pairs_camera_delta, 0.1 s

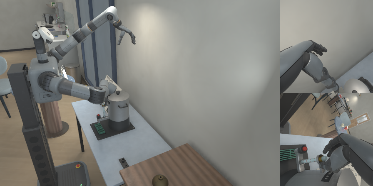R -310 89 1631, 7 70 72, -94 -20 28, 25, tips 17 26 124, 25 68 125, 6 67 125, -13 40 64. L -99 -373 1430, -2 89 46, -93 16 -34, 96, tips 17 13 122, 29 -106 123, 6 -107 125, -18 -107 121. Base. Camera 1115, 2 -89 -46

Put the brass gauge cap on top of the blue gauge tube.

R: position x=+0 y=-1 z=+0 grip=+1 thumb thumb_x=+0 thumb_y=+0 thumb_z=-1 index index_x=+0 index_y=-1 index_z=+0 middle middle_x=+0 middle_y=+1 middle_z=+0 ring ring_x=+0 ring_y=+0 ring_z=+3 | L: position x=+0 y=+0 z=+0 | base forward=+0 left=+0 turn_left=+0.0
